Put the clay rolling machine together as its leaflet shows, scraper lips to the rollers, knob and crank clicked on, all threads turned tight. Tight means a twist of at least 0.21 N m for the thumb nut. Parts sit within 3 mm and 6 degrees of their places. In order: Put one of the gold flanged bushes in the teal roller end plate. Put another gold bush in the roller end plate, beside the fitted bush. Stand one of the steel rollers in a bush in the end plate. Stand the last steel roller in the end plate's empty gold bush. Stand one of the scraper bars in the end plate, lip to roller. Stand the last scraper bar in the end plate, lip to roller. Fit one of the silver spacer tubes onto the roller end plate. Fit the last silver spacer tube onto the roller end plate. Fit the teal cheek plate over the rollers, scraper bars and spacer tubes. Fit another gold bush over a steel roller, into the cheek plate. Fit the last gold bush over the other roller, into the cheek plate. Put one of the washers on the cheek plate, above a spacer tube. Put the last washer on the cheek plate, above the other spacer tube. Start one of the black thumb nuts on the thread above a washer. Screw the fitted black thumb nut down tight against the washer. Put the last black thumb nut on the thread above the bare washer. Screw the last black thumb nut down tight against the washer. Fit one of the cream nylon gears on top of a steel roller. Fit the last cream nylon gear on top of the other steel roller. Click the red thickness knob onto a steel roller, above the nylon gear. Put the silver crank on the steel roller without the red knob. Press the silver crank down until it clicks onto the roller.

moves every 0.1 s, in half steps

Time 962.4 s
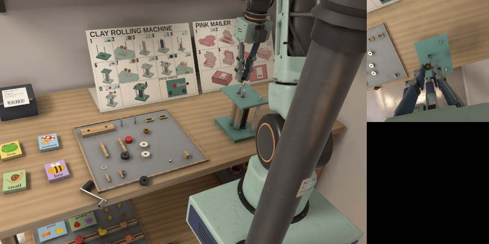C534 R561614494501600499590500543018e552507414

R523530501
R504526502
R500510500
hold
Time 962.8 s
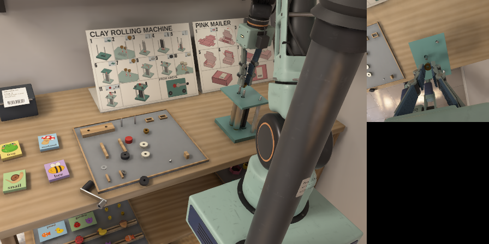C534 R562618494501600499590499543018e553508416

hold
hold
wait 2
R502500493
R505502487
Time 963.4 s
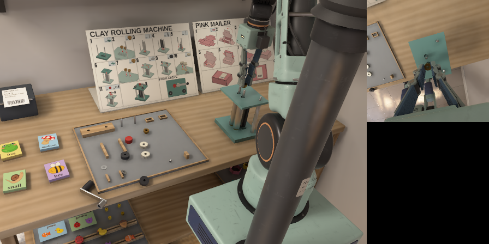C534 R562618493501600499590499543018e553508416

R506502489
R503502494
R501504499
R500508500
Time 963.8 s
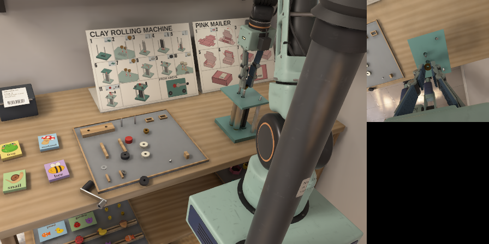C534 R563619492501600499590499543018e553507415

R500510500
R500514500
R500518500
R499522499
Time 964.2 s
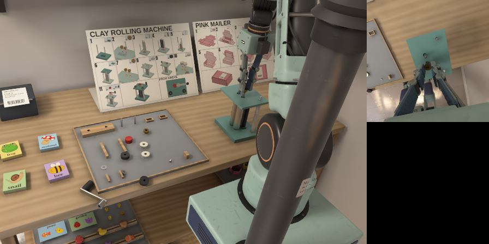C534 R563622492501600499590499543018e553508416

R499522499497500506500
R500522500497500511500
R500518500
R500510500500500503500
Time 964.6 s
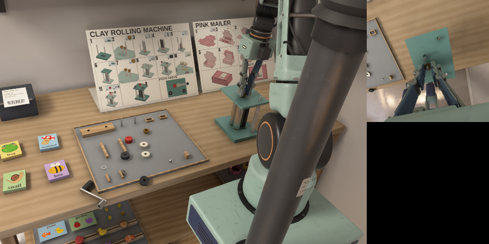C534 R563627492496600498590505543018e555510419

hold
R500502500
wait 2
R501500501
R504500502
